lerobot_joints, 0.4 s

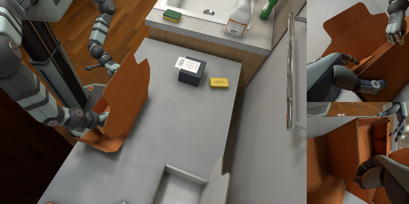R joints 113 58 -16 101 -35 -6 -147, 383 -414 42, 47 -24 -85, 22 97 -15, 0, tips 14 35 104, 17 46 105, 3 43 104, -11 41 100. L joints 34 3 65 84 -62 28 -135, 364 -188 66, 47 -54 -70, -65 33 -69, 81, tips 40 3 100, 18 -78 105, 3 -111 100, -12 -107 94. Torso joints 825. Base. Camera 593 -722 773, -7 53 -84, 99 13 0
{"right_j1.pos": 113.0, "right_j2.pos": 58.1, "right_j3.pos": -15.6, "right_j4.pos": 100.7, "right_j5.pos": -35.4, "right_j6.pos": -5.6, "right_j7.pos": -146.9, "right_grip.pos": 0, "right_thumb_x.pos": 14.1, "right_thumb_y.pos": 35.5, "right_thumb_z.pos": 103.9, "right_index_x.pos": 17.4, "right_index_y.pos": 46.0, "right_index_z.pos": 105.1, "right_middle_x.pos": 3.2, "right_middle_y.pos": 43.2, "right_middle_z.pos": 103.9, "right_ring_x.pos": -10.5, "right_ring_y.pos": 41.5, "right_ring_z.pos": 100.4, "left_j1.pos": 33.8, "left_j2.pos": 2.7, "left_j3.pos": 65.5, "left_j4.pos": 83.6, "left_j5.pos": -61.8, "left_j6.pos": 28.1, "left_j7.pos": -135.3, "left_grip.pos": 100, "left_thumb_x.pos": 40.5, "left_thumb_y.pos": 2.6, "left_thumb_z.pos": 99.8, "left_index_x.pos": 18.1, "left_index_y.pos": -78.2, "left_index_z.pos": 104.7, "left_middle_x.pos": 2.9, "left_middle_y.pos": -110.5, "left_middle_z.pos": 99.8, "left_ring_x.pos": -12.3, "left_ring_y.pos": -107.5, "left_ring_z.pos": 94.5, "t1.pos": 824.7, "forward.pos": 0.0, "left.pos": 0.0, "turn_left.pos": 0.0}

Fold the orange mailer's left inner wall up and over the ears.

{"right_j1.pos": 112.5, "right_j2.pos": 58.0, "right_j3.pos": -15.1, "right_j4.pos": 100.3, "right_j5.pos": -35.1, "right_j6.pos": -5.9, "right_j7.pos": -146.5, "right_grip.pos": 0, "right_thumb_x.pos": 13.7, "right_thumb_y.pos": 60.5, "right_thumb_z.pos": 90.9, "right_index_x.pos": 15.7, "right_index_y.pos": 27.5, "right_index_z.pos": 95.9, "right_middle_x.pos": 3.9, "right_middle_y.pos": 36.1, "right_middle_z.pos": 100.1, "right_ring_x.pos": -10.4, "right_ring_y.pos": 41.0, "right_ring_z.pos": 100.1, "left_j1.pos": 32.2, "left_j2.pos": 2.2, "left_j3.pos": 66.5, "left_j4.pos": 79.8, "left_j5.pos": -60.2, "left_j6.pos": 25.8, "left_j7.pos": -133.4, "left_grip.pos": 100, "left_thumb_x.pos": 38.3, "left_thumb_y.pos": 1.4, "left_thumb_z.pos": 100.8, "left_index_x.pos": 17.5, "left_index_y.pos": -76.7, "left_index_z.pos": 105.5, "left_middle_x.pos": 3.0, "left_middle_y.pos": -110.7, "left_middle_z.pos": 99.7, "left_ring_x.pos": -12.2, "left_ring_y.pos": -107.4, "left_ring_z.pos": 94.5, "t1.pos": 825.0, "forward.pos": 0.0, "left.pos": 0.0, "turn_left.pos": 0.0}
